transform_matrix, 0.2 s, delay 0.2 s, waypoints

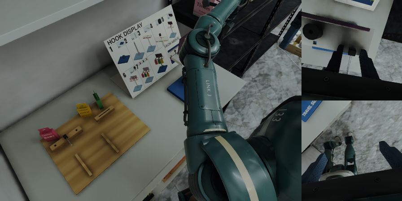R 351 -224 376, 0 0 -100, 0 -100 0, 110. L 582 -60 254, 21 11 -97, 46 -89 0, 34. Base. Camera 3 365 756, 56 -15 -81, -28 -96 -2
right matrix: 1.000 0.000 0.000 0.351 0.000 -1.000 0.000 -0.224 0.000 0.000 -1.000 0.376; gripper: 0.110
left matrix: 0.862 0.463 0.207 0.582 0.450 -0.886 0.109 -0.060 0.234 -0.001 -0.972 0.254; gripper: 0.034
base: 0.000 0.000 0.000

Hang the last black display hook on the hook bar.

left matrix: 0.856 0.469 0.218 0.572 0.456 -0.883 0.111 -0.057 0.244 0.004 -0.970 0.274
base: 0.000 0.000 -0.001
